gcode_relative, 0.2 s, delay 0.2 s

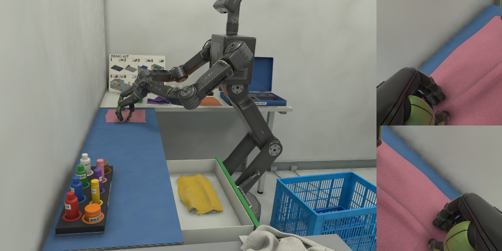R 582 -166 816, 6 1 -100, 99 13 6, 21, tips 15 28 124, 21 64 126, 4 65 126, -12 65 122, -28 67 109. L 585 27 815, 7 -1 -100, -99 11 -7, 18, tips 15 -32 124, 21 -65 125, 4 -64 125, -13 -64 122, -28 -66 109. Base. Camera 532 1642 1321, -17 -93 -32, -99 16 5

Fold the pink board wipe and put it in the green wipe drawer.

T1 G91 G1 X-1.1 Y0.4 Z7.4 A0.0 B0.1 C0.0 S43.3
T1 M100 (thumb) 0.3 1.5 -0.1
T2 G91 G1 X-0.2 Y-0.9 Z7.6 A0.0 B0.0 C0.0 S43.5
T2 M100 (thumb) 0.3 0.2 -0.2
